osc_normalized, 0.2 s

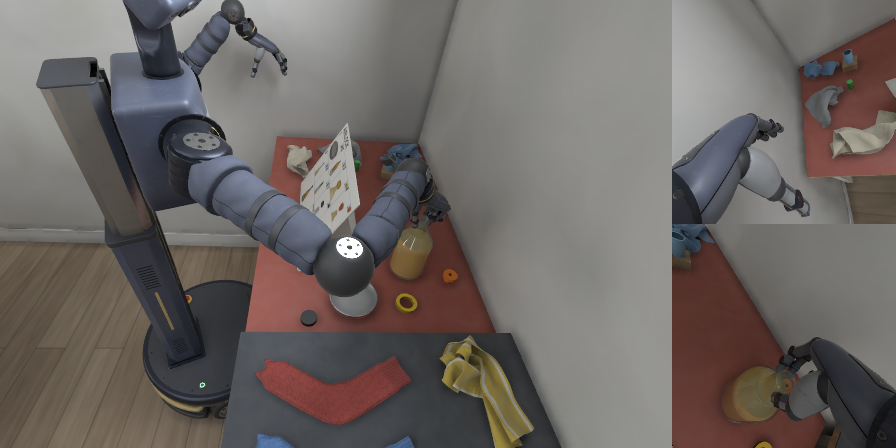R 586 -310 954, -1 0 -100, 99 12 -1, 26, tips 14 28 124, 25 68 125, 5 70 125, -10 41 57, -22 42 51. L 408 455 1080, 0 0 -100, -100 0 0, 96, tips 15 12 123, 21 -106 124, 4 -106 125, -13 -107 122, -28 -104 102. Base. Camera 41 -807 1572, 36 63 -69, 90 -42 8

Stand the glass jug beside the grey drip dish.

[0.001, 0.000, 0.075, 0.000, 0.000, 0.000, 0.77, 0.000, 0.000, 0.000, 0.000, 0.000, 0.000, 0.000, 0.000, 0.000, 0.002, 0.011, -0.005, 0.000, 0.000, 0.000, 0.000, 0.000, 0.000, 0.000, 0.000, 0.000, -1.00, 0.000, 0.000, 0.000, 0.000, 0.000, 0.000, 0.000, 0.000, 0.000, 0.000, 0.000, 0.000, 0.000, 0.000, 0.000, 0.000, 0.000, 0.000]
